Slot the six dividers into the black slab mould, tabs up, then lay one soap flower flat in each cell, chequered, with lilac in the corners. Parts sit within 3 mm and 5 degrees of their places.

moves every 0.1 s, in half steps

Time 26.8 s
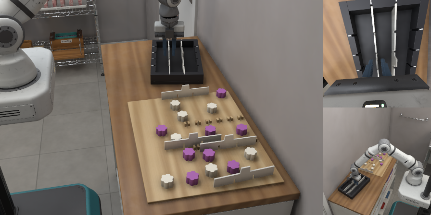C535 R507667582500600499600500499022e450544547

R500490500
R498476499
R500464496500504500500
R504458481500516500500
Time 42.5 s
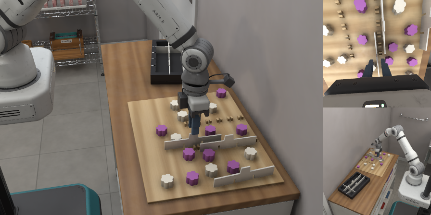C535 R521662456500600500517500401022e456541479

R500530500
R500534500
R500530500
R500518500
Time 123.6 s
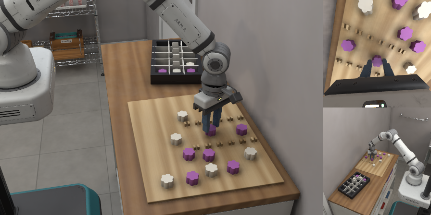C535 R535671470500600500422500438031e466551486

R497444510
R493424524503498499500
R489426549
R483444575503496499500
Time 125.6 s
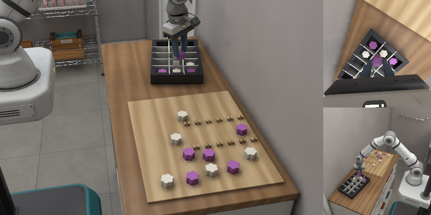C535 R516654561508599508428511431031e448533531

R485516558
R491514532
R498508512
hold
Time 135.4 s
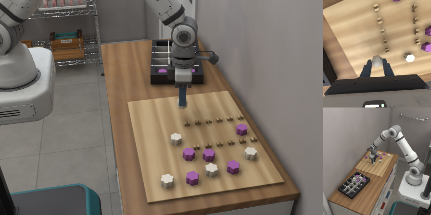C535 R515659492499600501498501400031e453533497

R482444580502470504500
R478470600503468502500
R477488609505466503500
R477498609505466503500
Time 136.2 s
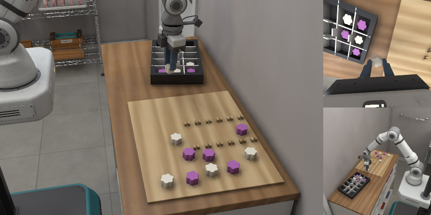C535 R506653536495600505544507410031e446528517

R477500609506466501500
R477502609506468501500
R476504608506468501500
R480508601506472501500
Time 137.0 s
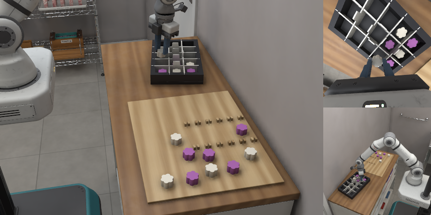C535 R499657570492599509569512429031e445532535

R499504502500500500500
hold
hold
hold
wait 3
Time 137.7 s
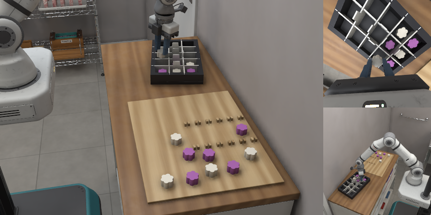C535 R499657570492599509569512429031e445533536

R498514499
R499528497
R499540497
R501540498
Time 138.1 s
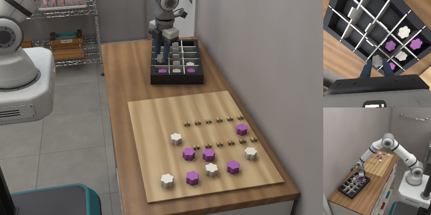C535 R499663569491599509569512429031e448535537

R500534500
R500524500
R505512496
R508504491498500499500
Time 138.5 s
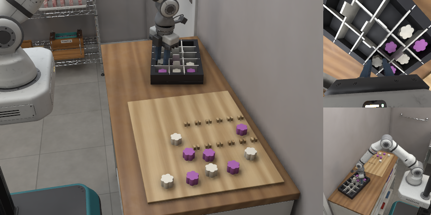C535 R500668569492599509569512429031e450538538

R507504492491500492500
R502508497485500487500
R500510500486500488500
R499508502493500492500
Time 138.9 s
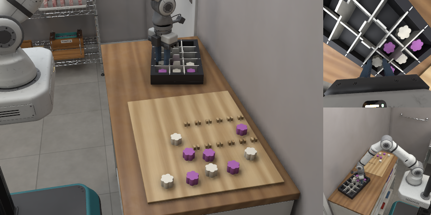C535 R500669568499600500569501428031e449538540

hold
R497500501
hold
hold
R500500500500500500510
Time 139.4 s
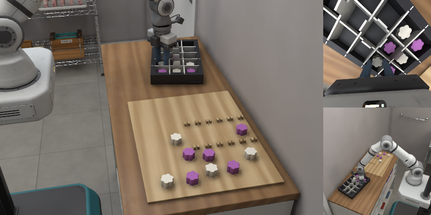C535 R500670569500600500569500428031e449538541

R500498500500500500503
hold
hold
hold
hold
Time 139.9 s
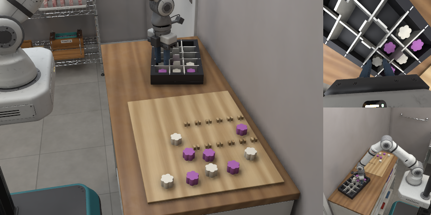C535 R500670569500600500569500428033e449538541

R500496500500500500495
hold
hold
hold
hold
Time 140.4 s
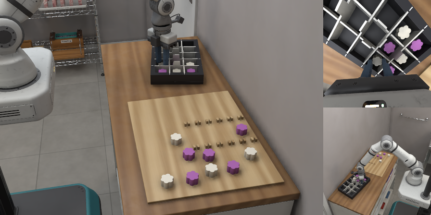C535 R500669569500600500570500428028e448538541

R500496500
R500488500
R500478500
R503464490
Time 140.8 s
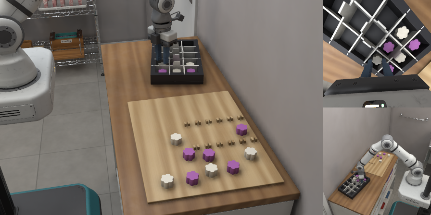C535 R500666569500600500570500428028e447537540

R514446476
R529444452
R543460428499502502500
R554480413
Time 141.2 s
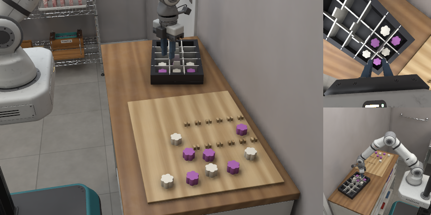C535 R507657557499600500569500428028e446532533

R558492406500502500500
R558498406
R555500407498502499500
R557502408
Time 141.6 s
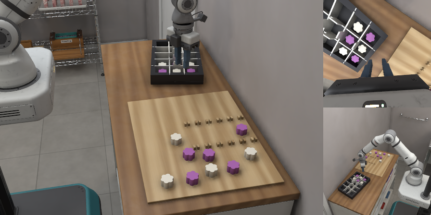C535 R519656538499600500568500427028e451534523

R557500408
R558498406500502500500
R558500406
R557500408
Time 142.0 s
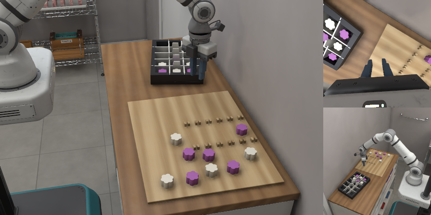C535 R530656518499600500568501426028e458538513

R557500408498502499500
R555498407
R557500408
R557500408501502498500
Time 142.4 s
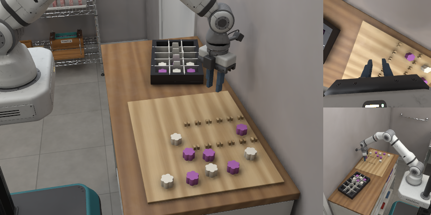C535 R542656499499600500567500426028e464545503

R557502408
R557502408498502499500
R557508408498502499500
R552514417
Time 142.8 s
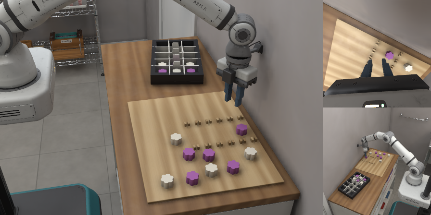C535 R554657480500600500566500424028e470556493

R542522430500502500500
R529522452
R514520476
R505512491
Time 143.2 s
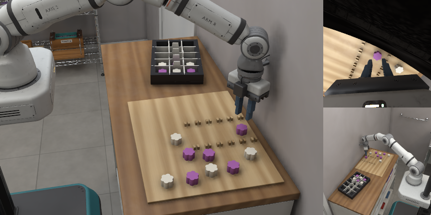C535 R559662471499600500565500424028e474567488

hold
hold
hold
hold
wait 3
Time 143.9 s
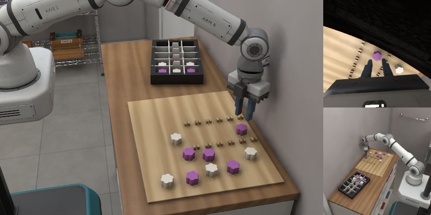C535 R559662471500600500565500424028e475567488

R500504500500500500518
R500512500
R500526500
R501534498
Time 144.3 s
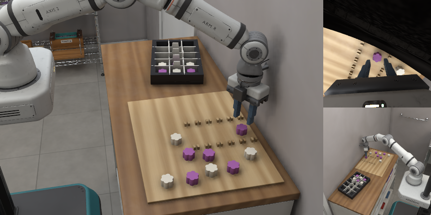C535 R559666471500600500565500424043e475569487

R500536500
R500532500
R500522500
R500514500
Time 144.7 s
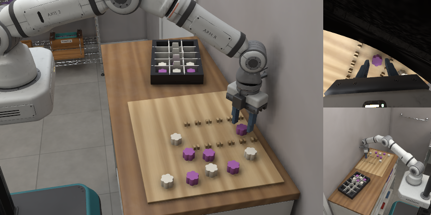C535 R559672471500600500565500424046e477572487

hold
hold
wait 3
R498500499500500500481
hold
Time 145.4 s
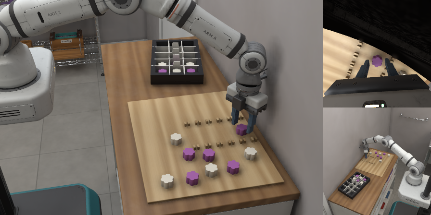C535 R559672471500600500565500424046e477573487

hold
hold
hold
hold
R500496500
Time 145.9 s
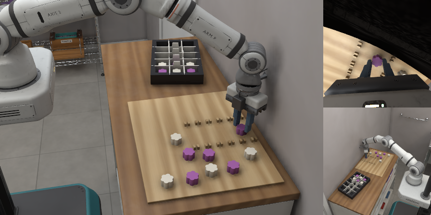C535 R559672471500600500565500424031e477573487

R500492500
R500482500
R500466500
R497444510
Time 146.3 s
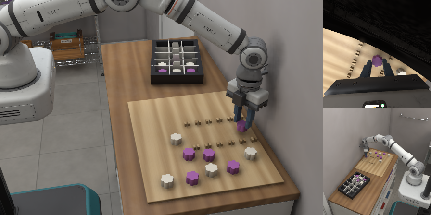C535 R559667471500600500565500424031e476571487

R493424524498500499500
R486426549
R477444577497498498500
R471470596
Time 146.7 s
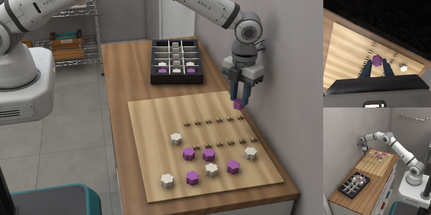C535 R556654483501600498566498425031e471559493

R469486604499498497500
R469496604499498497500
R469500604
R468500606498498499500
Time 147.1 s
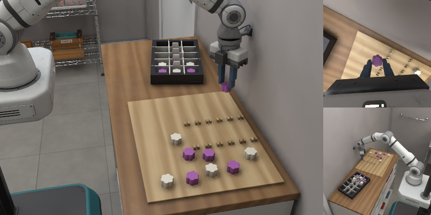C535 R549653505503600497566496425031e467550504

R469500607497498498500
R469500607
R468500606499498497500
R469500604499498497500
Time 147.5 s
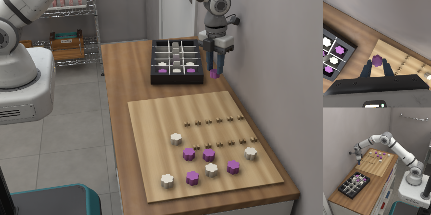C535 R543654527505600495567493426031e463546516

R469498604499498497500
R469500604498498499500
R470500605497498498500
R470498605
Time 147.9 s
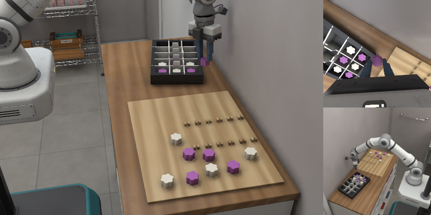C535 R537653549506600493568490427031e459544528

R469500604499498497500
R469502604499498497500
R469504604498498499500
R473508597498498499500
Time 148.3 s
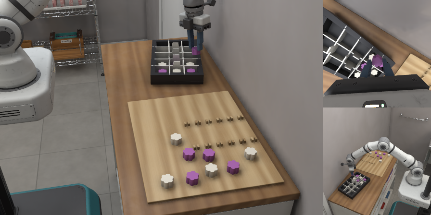C535 R531654571507599491569489428031e456546539

R476514583
R483514559
R488514533
R496510511
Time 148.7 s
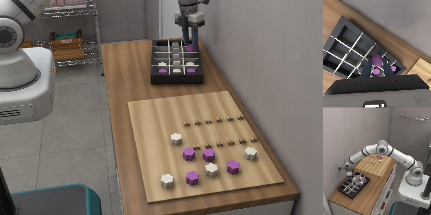C535 R528657581508599491569488429031e455549547

hold
hold
hold
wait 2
R500498500498500499500
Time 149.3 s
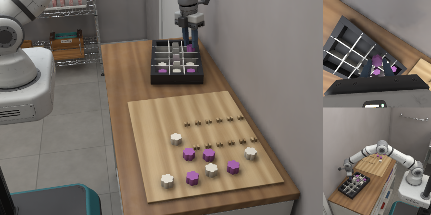C535 R528657581508599491569488429031e455549547

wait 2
R500500500
hold
R500508500
R500520500
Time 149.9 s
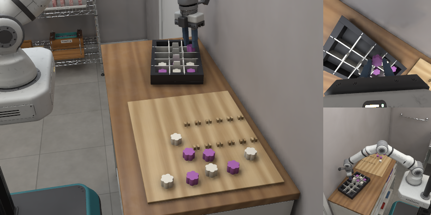C535 R528657581508599491569488429031e455550547

R500534500
R498540499
R498536499
R500528500
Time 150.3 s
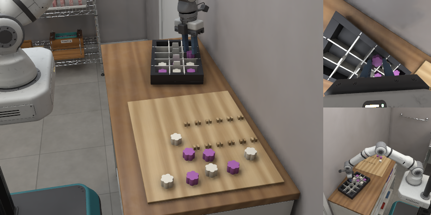C535 R528665581508599491569488429031e457553548

R497518501
R493508508
R491504508505498503500
R494506506510498510500
